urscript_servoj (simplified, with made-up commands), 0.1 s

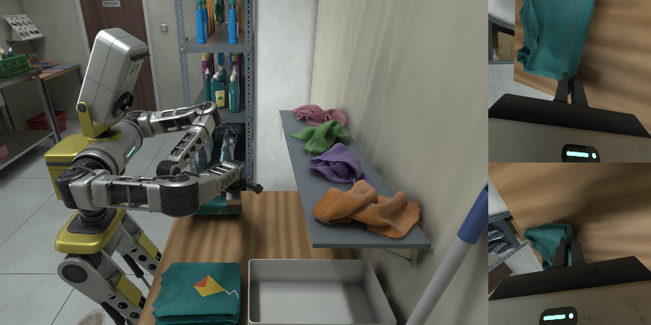R joints 96 20 -106 93 -77 55 69, 443 32 893, 0 38 -92, -1 -92 -38, 8. L joints 101 0 -107 119 -91 96 114, 292 31 893, 25 37 -90, -1 -92 -38, 8. Torso joints 372. Base. Camera 497 -945 1559, -2 89 -45, 100 2 -1
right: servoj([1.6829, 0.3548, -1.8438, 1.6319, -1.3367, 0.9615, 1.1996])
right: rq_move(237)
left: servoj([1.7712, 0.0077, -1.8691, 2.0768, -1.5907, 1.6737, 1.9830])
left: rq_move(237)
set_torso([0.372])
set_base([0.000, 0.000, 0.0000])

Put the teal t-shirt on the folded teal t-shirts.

right: servoj([1.7533, 0.3064, -1.8189, 1.5948, -1.2833, 1.0754, 1.2189])
right: rq_move(240)
left: servoj([1.8208, 0.0943, -1.7877, 2.1437, -1.5459, 1.6727, 1.9640])
left: rq_move(245)
set_base([0.000, 0.000, -0.0003])
